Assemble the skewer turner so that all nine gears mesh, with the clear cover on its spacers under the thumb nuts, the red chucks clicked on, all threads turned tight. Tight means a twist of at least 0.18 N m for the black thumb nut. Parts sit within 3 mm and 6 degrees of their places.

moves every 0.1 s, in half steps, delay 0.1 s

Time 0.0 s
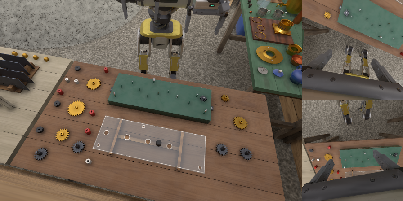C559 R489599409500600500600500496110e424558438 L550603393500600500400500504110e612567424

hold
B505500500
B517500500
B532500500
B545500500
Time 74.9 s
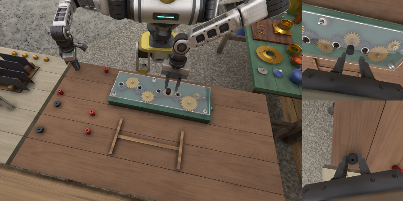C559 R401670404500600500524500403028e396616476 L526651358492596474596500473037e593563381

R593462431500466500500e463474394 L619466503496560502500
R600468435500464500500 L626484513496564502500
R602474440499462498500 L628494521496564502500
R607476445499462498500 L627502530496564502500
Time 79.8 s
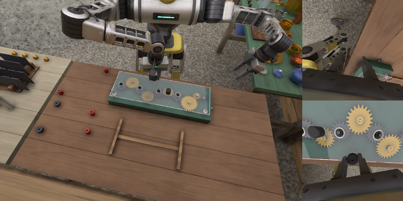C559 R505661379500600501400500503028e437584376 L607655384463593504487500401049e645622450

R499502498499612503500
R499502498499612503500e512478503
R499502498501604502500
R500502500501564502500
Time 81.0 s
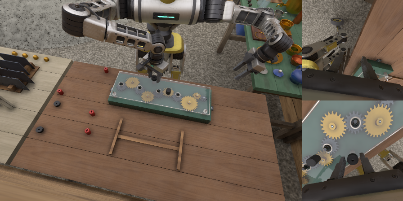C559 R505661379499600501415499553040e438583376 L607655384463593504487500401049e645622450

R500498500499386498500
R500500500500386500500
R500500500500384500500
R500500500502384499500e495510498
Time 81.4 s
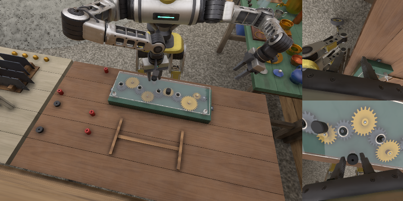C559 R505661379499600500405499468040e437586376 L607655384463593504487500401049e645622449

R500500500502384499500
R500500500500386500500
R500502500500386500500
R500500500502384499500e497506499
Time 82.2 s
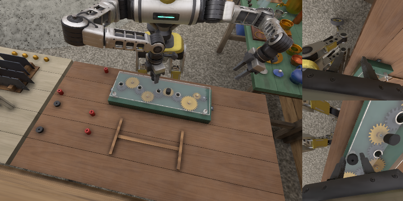C559 R505661379500600500550500413040e435591375 L607655384463593504487500401049e645622450

R500500500502386499500e496504500
R500500500502384499500
R500500500500384500500
R500502500500386500500
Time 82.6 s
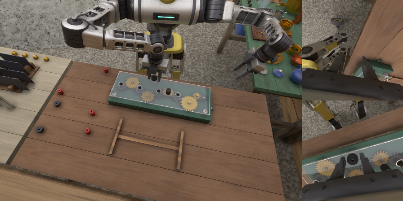C559 R505661379500600501599500483040e434593374 L607655384463593504487500401049e645622450

R500500500500386500500
R500500500500384500500e502502499
R500500500502384499500
R500500500502384499500
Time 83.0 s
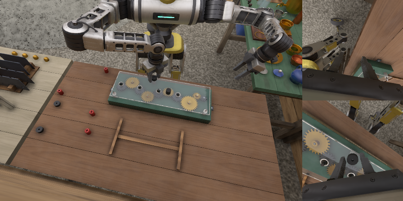C559 R505661379500600501576500566040e434595374 L607655384463593504487500401049e645622450

R500500500500394500500
R500500500500434500500
R500500500500476500460
R500500500500500500500
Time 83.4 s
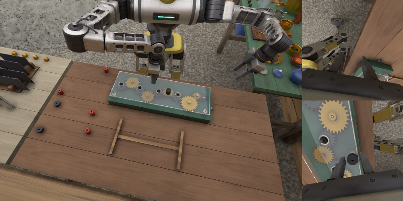C559 R505661379499600501513499599040e434597374 L607655384463593504487500401049e645622450

R500500500500512500500
R500500500500550500500e503494501
R500500500500592500500
R500500500500610500500
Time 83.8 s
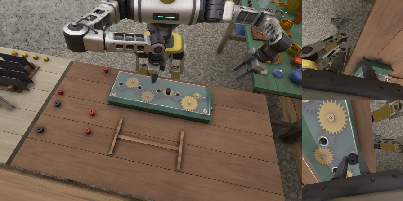C559 R505661379500600501529499596028e434596374 L607655384463593504487500401049e645622450

R500500500498614501500e503490501
R500500500498614501500
R500500500498608501500
R500500500499568503500e506490499
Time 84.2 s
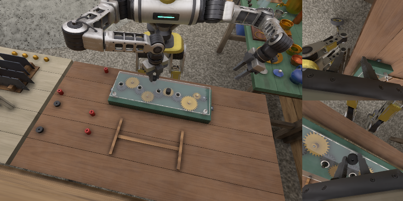C559 R505661379500600501591499541028e434595374 L607655384463593504487500401049e645622449

hold
hold
R500500500500500500500
hold
hold
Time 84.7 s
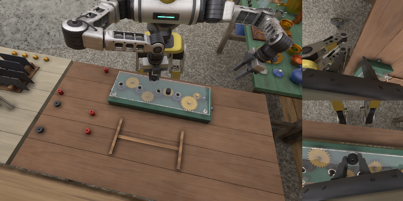C559 R505661379500600501599500512028e434594374 L607655384463593504487500401049e645622450

R500500500500548500500
R500500500501598502500
R500500500501614502500e503488501
R500500500499616503500
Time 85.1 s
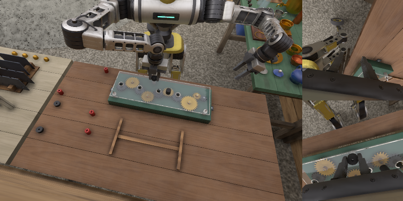C559 R505661379500600501594500465028e434594374 L607655384463593504487500401049e645622450

R500500500499616503500
R500500500501616502500e507488501
R500500500501616502500
R500500500501616502500
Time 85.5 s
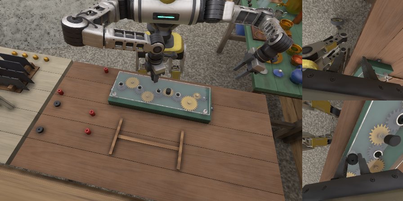C559 R505661379500600500533500405028e435591375 L607655384463593504487500401049e645622450

R500500500501616502500
R500500500501616502500e505484502
R500500500501616502500
R502500499501616502500
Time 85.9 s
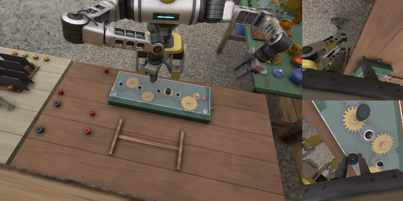C559 R505661379500600500447500415028e435588375 L607655384463593504487500401049e645622450

R500500500501616502500
R500500500498616501500e508482503
R500500500499616503500
R500500500501616502500
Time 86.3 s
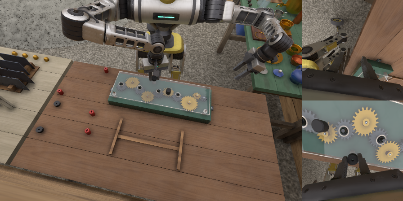C559 R505661379500600500401500487028e436586376 L607655384463593504487500401049e645622449

R500500500499616503500
R500500500499616503500e508482503
R500500500501616502500
R500500500501608502500e509480505
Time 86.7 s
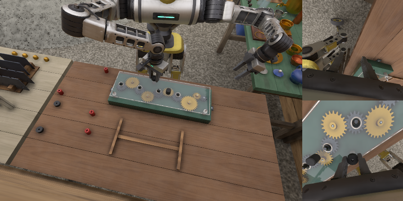C559 R505661379500600500427500569028e437582376 L607655384463593504487500401049e645622450

R500500500501566502500
R500500500501522502512
R500500500501502502500
R500500500501488502500
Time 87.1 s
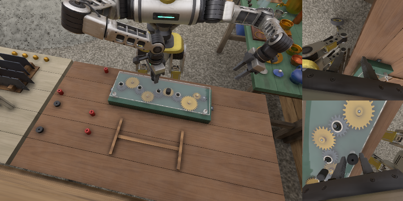C559 R505661379500600500461500592040e438580377 L607655384463593504487500401049e645622450

R500500500500446500500
R500502500502406499500
R500500500502388499500
R500500500500386500500
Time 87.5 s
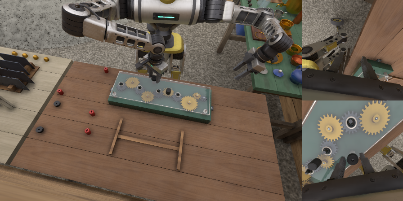C559 R505662379500600501421499562040e438582376 L607655384463593504487500401049e645622450

R500500500500386500500e496510497
R500500500500384500500
R499500498499384498500
R500500500501384497500
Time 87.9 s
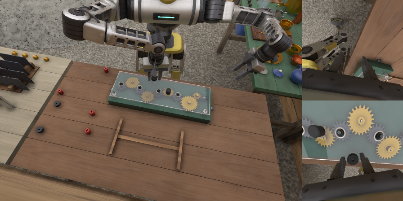C559 R505661379499600500402499479040e437585375 L607655384463593504487500401049e645622449

R498500501502384499500e497508499
R500500500500386500500
R500500500500386500500
R500500500500384500500
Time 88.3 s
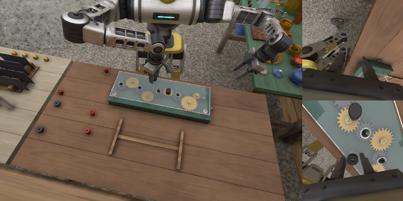C559 R505662379499600500454500411040e436588375 L607655384463593504487500401049e645622449

R500500500500384500500
R500500500502384499500e497508499
R500500500502386499500
R500500500501386497500
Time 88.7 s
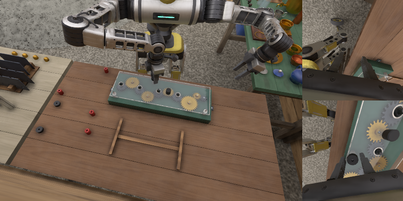C559 R505661379499600500540501408040e435591375 L607655384463593504487500401049e645622450

R500500500499384498500
R500500500500384500500e497504499
R500500500500386500500
R500500500500386500500
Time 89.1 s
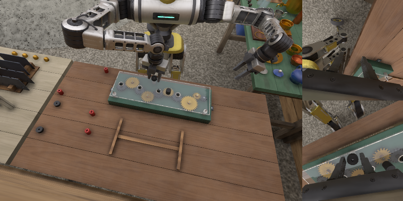C559 R505661379500600500596500473040e434593374 L607655384463593504487500401049e645622450

R500502500500384500500
R500500500502384499500e502506499
R500500500502384499500
R500500500500384500500
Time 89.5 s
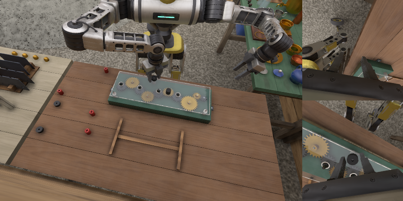C559 R505661379500600501582499557040e434595374 L607655384463593504487500401049e645622450

R500500500500386500500
R500500500500394500500e502502499
R500500500500434500500
R500500500500476500460
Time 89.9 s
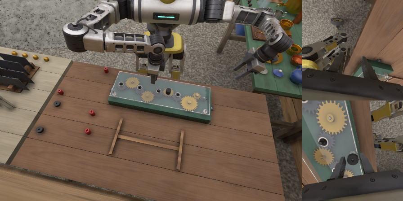C559 R505662379499600501516499599040e434597374 L607655384463593504487500401049e645622450

R500500500500498500500
R500500500500512500500
R500500500500552500500
R500500500500592500500
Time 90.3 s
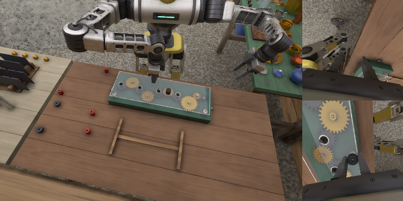C559 R505662379499600501520499598028e434596374 L607655384463593504487500401049e645622450

R500500500500610500500e501490502
R500500500498614501500
R500500500498614501500
R500500500498608501500
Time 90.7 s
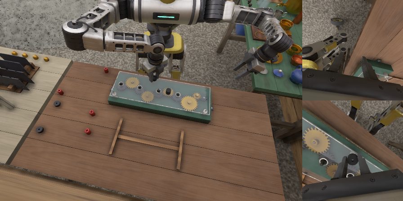C559 R505662379500600501586499551028e434595374 L607655384463593504487500401049e645622450

R500500500499568503500
hold
hold
R500500500500500500500
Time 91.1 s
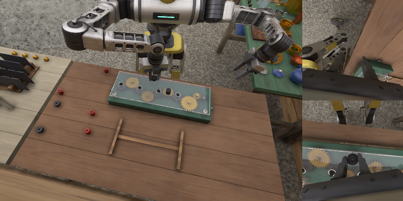C559 R505662379500600501599500512028e434595374 L607655384463593504487500401049e645622450

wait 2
R500500500501548502500e503486501
R500500500501598502500
R500500500499614503500
R500500500499616503500
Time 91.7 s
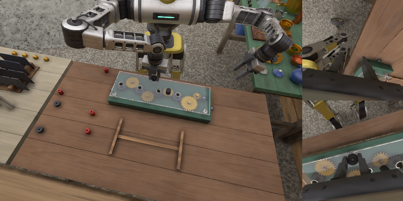C559 R505662379501600501594500465028e434593375 L607655384463593504487500401049e645622450

R500500500501616502500
R500500500501616502500e503486501
R500500500501616502500
R500500500501616502500
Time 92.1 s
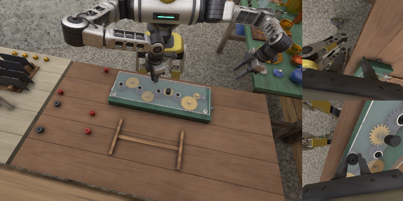C559 R505662379500600500533500405028e435591375 L607655384463593504487500401049e645622449

R500500500501616502500
R500500500501616502500e507486501
R500500500501616502500
R500500500501616502500
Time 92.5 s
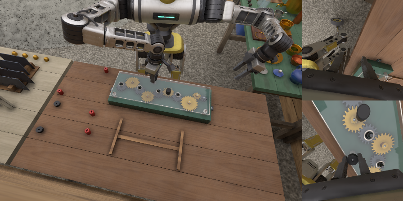C559 R505662379500600500447500415028e436589375 L607655384463593504487500401049e645622450

R500500500501616502500
R500500500501616502500e508484503
R500500500501616502500
R500500500501616502500
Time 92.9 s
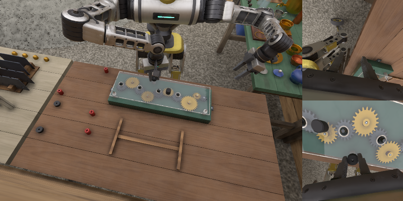C559 R505662379500600501401500487028e436586375 L607655384463593504487500401049e645622450

R500502500499616503500
R500502500499616503500e510482502
R500502500501616502500
R500502500501606502500
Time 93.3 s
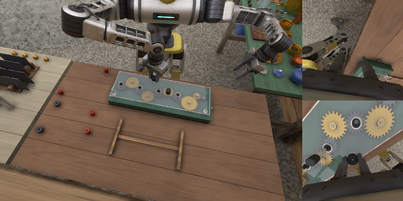C559 R505662379500600500427500569028e437583376 L607655384463593504487500401049e645622449

R500502500501566502500
R500500500501522502512
hold
R500500500501488502500
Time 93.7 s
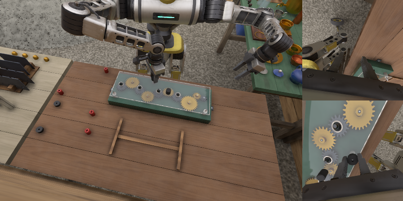C559 R505662379500600500460500592028e438581377 L607655384463593504487500401049e645622449

R500500500501446502500
R500500500500406500500e501510497
R500502500502388499500
R500500500501386502500
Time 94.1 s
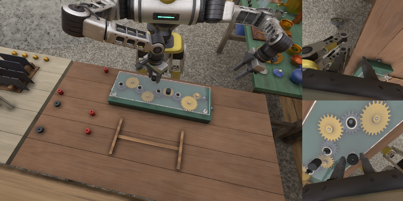C559 R505662379500600500421500562040e438582376 L607655384463593504487500401049e645622450

R500500500500386500500
R500500500500384500500e496512497
R500500500500384500500
R500500500502384499500
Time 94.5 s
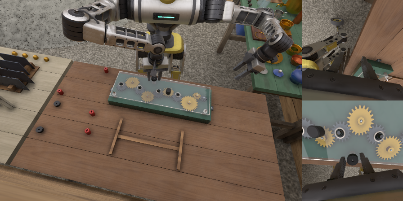C559 R505662379499600500402499479040e437586375 L607655384463593504487500401049e645622450

R500500500502384499500e495510498
R500500500499386498500
R500500500499386498500
R500500500500384500500
